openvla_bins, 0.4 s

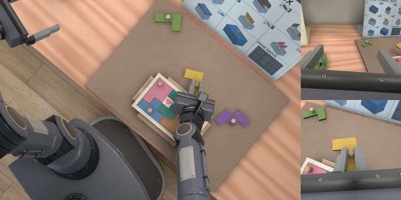R 140 -45 1281, 17 -66 73, 97 25 0, 13. L -280 -236 1111, 79 -44 42, 54 83 -14, 110. Camera 1384, 1 -6 -100

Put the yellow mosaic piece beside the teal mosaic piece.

128 150 127 128 124 63 20 128 128 128 128 128 128 255
